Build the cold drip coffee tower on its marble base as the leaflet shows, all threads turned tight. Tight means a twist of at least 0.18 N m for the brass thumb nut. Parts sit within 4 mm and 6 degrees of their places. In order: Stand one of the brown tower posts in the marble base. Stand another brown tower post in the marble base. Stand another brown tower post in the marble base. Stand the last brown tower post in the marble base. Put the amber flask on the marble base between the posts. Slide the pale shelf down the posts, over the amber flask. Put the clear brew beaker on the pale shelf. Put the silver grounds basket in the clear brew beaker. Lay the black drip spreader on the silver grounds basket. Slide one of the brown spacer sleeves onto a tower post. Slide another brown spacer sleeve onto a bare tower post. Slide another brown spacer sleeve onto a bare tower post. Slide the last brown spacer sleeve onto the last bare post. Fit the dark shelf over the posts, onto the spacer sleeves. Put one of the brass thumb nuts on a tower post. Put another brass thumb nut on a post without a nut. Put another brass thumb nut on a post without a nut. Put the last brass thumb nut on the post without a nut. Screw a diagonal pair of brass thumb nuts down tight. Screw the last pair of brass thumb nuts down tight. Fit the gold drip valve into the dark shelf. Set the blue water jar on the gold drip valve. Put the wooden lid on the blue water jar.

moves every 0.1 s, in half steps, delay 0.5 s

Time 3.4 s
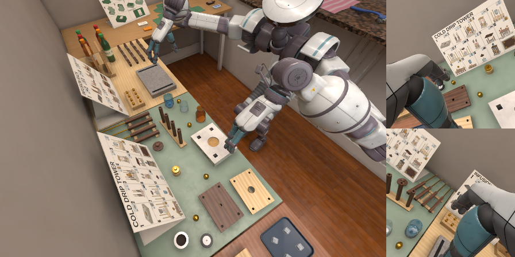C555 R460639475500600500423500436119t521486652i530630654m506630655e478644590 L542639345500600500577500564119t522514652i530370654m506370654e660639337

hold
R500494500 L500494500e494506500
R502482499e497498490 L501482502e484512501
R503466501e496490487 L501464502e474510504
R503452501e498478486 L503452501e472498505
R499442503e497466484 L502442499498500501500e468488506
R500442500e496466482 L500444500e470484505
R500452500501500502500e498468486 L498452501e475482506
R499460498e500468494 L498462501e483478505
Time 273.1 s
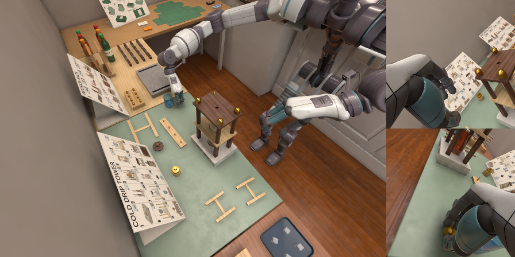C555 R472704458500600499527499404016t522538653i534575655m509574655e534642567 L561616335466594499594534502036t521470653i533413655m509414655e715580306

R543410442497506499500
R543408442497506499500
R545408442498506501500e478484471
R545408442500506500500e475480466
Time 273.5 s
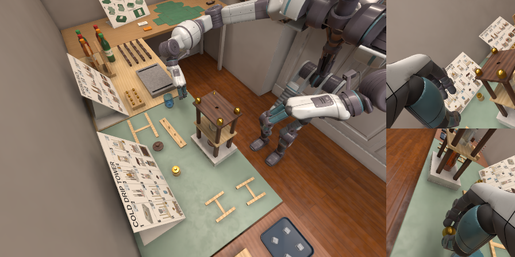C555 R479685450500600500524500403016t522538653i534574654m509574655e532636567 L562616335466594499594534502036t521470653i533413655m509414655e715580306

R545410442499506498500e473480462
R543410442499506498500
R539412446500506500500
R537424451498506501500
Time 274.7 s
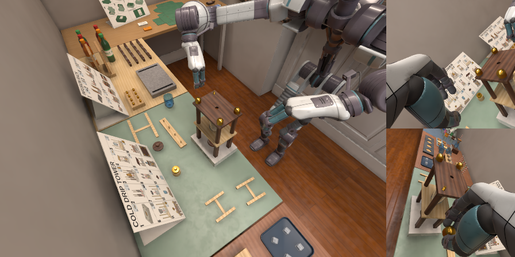C555 R503637419500600499512499401016t522538653i534574654m510575655e519627547 L562616335466594499594534502036t521470653i533413655m509414655e715580306

R539504452498514501500
R523512474499508498500
hold
hold
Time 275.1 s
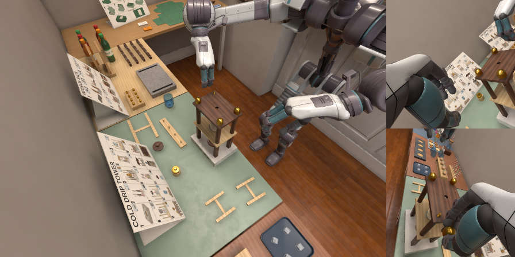C555 R513627406500600498502498400016t522538653i534574654m510575655e515625536 L562616335466594499594534502036t521470653i533413655m509414655e715580306

R499500503498500501500
hold
R500500500
R500504500
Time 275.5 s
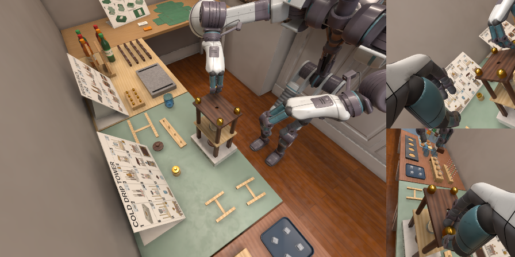C555 R520627398500600498493498400016t522538653i534574654m510575655e514625527 L562616335466594499594534502036t521470653i533413655m509414655e715580306

R501510502
R499514503
R499514503
R500514500
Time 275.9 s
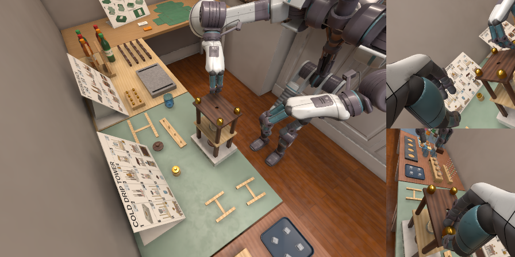C555 R520627398500600497493497400016t522538653i534574654m510575655e514625527 L562616335466594499594534502036t521470653i533413655m509414655e715580306

R502512499
R502510499
hold
hold
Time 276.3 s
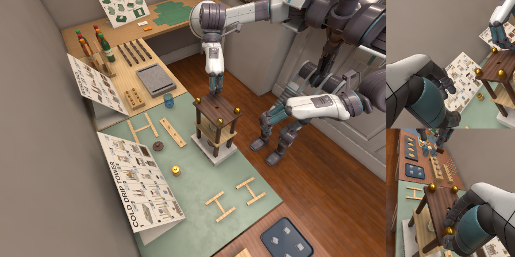C555 R520629398500600497493497400016t522538653i534574654m510575655e514626528 L561616335466594499594534502036t521470653i533413655m509414655e715580306

Rt500512497i499494498m499493497
Rt500504499i500498499m500497499
Rt500499500i500501500m500501500
hold
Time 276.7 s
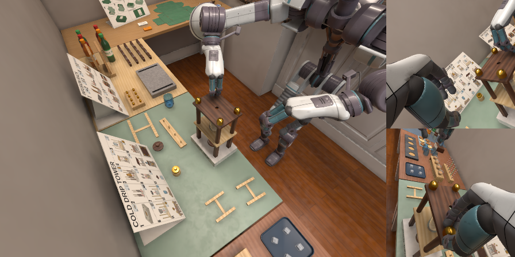C555 R520631398500600497493497400015t522538653i534574655m510574655e515627528 L561616335466594499594534502036t521470653i533413655m509414655e715580306

Ri500501500m500501500
Rt500499500i500501500m500501500
Rt500497500i500503500m500503500
Rt500493500i499509500m500509499
Rt500492500i499510500m500512499
Rt500495500i500507500m500508499
Rt500499500m500503500
Rm500499500
R500496500t500502500i500499500 L500500500500498500500t500499500i500501500m501501500
R497476499501498502500m500498500 L498498507503486497500t500498500
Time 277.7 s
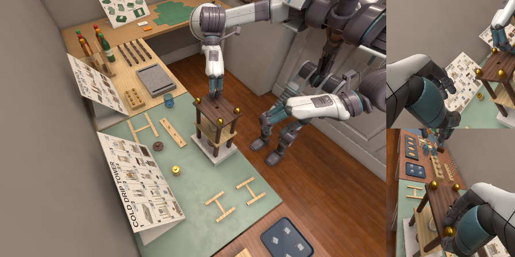C555 R520631398500600497493497400025t522534653i534579655m509580655e515627528 L561616335466594499594534502036t521470653i533413655m509414655e715580306

R497454499501494502500 L493496513505472496500t501493499i500504499m500504499
R492450494500484500500 L491494518505462496500t500501500i500501500m500501500
R487466492502474499500 L491496518505460496500t500501500m500499500e461474497
R484482490502470499500e494490475 L490496516507462496500e455472497
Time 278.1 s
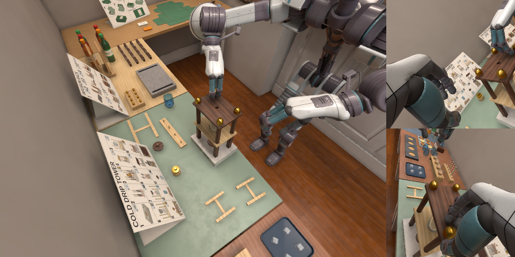C555 R520631398500600497493497400037t521529653i534586655m509587654e515627528 L561616335466594499594534502036t521470653i533413655m509414655e715580306

R487492492500474500500 L490496516507462496500t500501501
R489490493500476500500 L490492516505462496500
R491498492502476499500 L491498519505460494500
R488492489500472500500 L491494518505460494500
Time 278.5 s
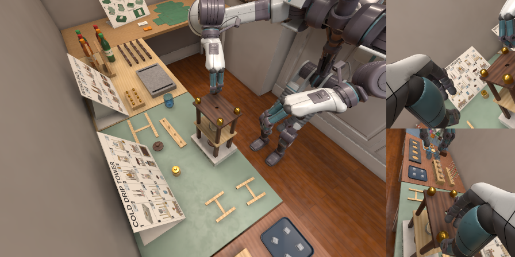C555 R519623398500600497501497400034t522531653i534585655m509585654e513624526 L561615337468595496593532521031t522467653i533416654m509416654e712579305

R484490488500466500500 L490494516505462494500e431462507
R482494489500462500500 L490494516506462494500
R481494487500460500500 L490494516506462494500
R483494486501460502500 L490494516505464494500
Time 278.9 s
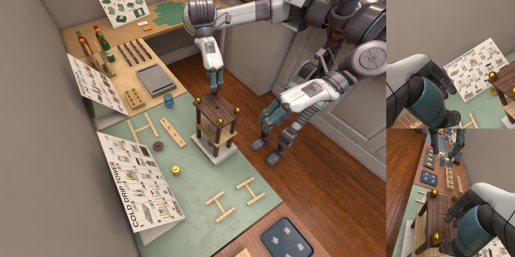C555 R517622396500600498520498402034t522531653i534585655m509585654e513623521 L559614340472596493584528546034t521469653i533415655m509415654e703574305

R483498486503460501500e498484453 L492498513505468494500
R483502486503460501500 L493498513505470496500
R483502486503462501500 L493496513505472496500
R485508486503462501500 L493500513503472495500
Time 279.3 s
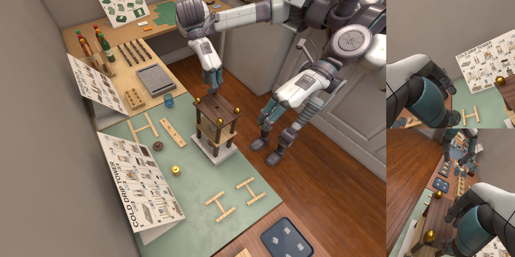C555 R514620394501600497543497410034t522531653i534585655m509585654e512623514 L557613343477597491570522568034t521469654i533415655m509415654e690568305

R483508486503460501500 L491498511503474495500
R483512486502460499500 L492500513503474497500
R483512486500460500500e499474458 L492500513505474496500e451480518
R483512486501462502500e497458465 L492500513505474496500
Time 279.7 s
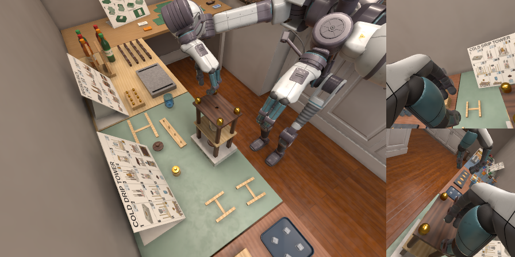C555 R510619391501600498566498425034t522531653i534585655m509585654e511620505 L556612346481598491553518583034t521469654i533415655m509415654e678562307

R481510487501462502500e497450465 L491498511503476495500
R484514488503460501500e499452463 L493500513503478497500e460472521
R484514488503462501500e501456464 L492504513503476497500e463456529
R491508490501476502500e500470475 L488502516505470496500e458438540
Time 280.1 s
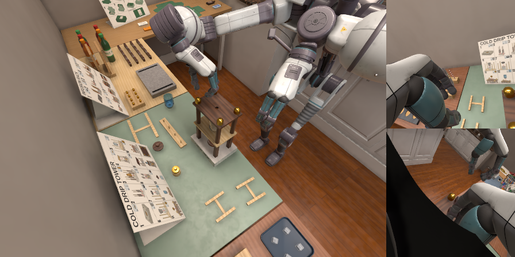C555 R507622389501600499584498446034t522531653i534585655m509585654e512619494 L554612348485598491538514591034t521469654i533415655m509415654e667560310

L486502521506466494500e449442543
L485504526506464494500e444450547
L483506526505466496500e445456547
L483512524505468496500e449454550
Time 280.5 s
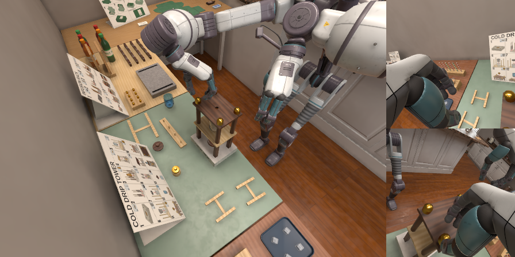C555 R503624386501600499596499471034t522531653i534585655m509585654e511611487 L553612351489599492522511597034t521469654i533415655m509415654e659555314

L483512520505472496500e454458548
L486516521505474496500e456476539
L484516524503478497500e455492531
L478524530503478497500e450484541
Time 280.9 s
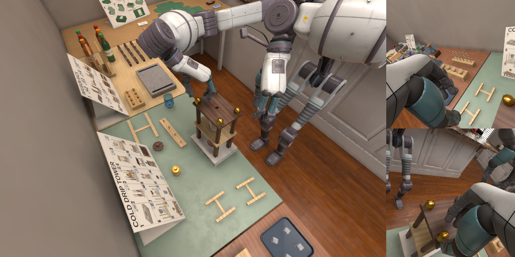C555 R503625385500600499598499478034t522531653i534585655m509585654e512607484 L551613355494600494499506600034t521469654i533415655m509415654e649545322

L472534538505474496500e438484551
L464542547505468496500e426504551
L462546552505466496500e424512551
R498502501 L473534536503478497500e447506540
